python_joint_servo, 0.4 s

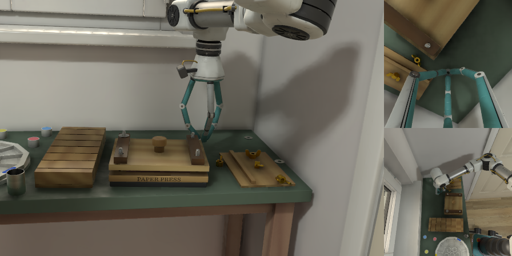R joints 52 58 -64 97 69 -84 20, 562 -389 40, 1 0 -100, 96 27 1, 10, tips 0 -11 199, 10 6 199, -10 6 200. Torso joints 384. Base. Camera -451 -381 380, 95 2 -30, 4 -100 5
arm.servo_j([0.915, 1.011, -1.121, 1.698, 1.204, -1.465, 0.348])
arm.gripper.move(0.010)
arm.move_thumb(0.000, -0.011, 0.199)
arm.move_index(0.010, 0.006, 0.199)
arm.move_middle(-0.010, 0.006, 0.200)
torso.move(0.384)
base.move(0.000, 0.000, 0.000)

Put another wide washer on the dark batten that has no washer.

arm.servo_j([0.919, 1.163, -1.094, 1.986, 1.273, -1.530, 0.177])
arm.gripper.move(0.000)
arm.move_thumb(0.000, -0.005, 0.198)
arm.move_index(0.004, 0.002, 0.197)
arm.move_middle(-0.002, 0.002, 0.197)
